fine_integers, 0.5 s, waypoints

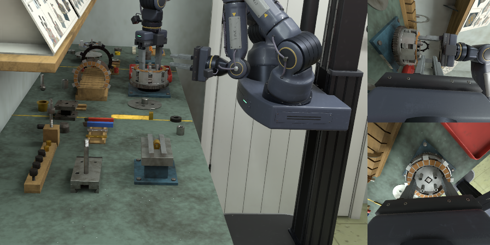R 508 -11 93, 0 0 -100, -74 -68 0, 66. L 430 22 123, 92 -39 0, 0 0 100, 18. Base. Camera 606 1759 507, -12 -94 -33, -99 11 7
50769,-1117,9346,28743,-12605,-42,6634,42973,2211,12269,13760,9062,9053,1816,0,0,0

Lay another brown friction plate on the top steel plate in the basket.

50764,-1106,8694,28822,-12651,4,5634,42989,2205,12260,13754,9056,9064,1816,-2,21,0
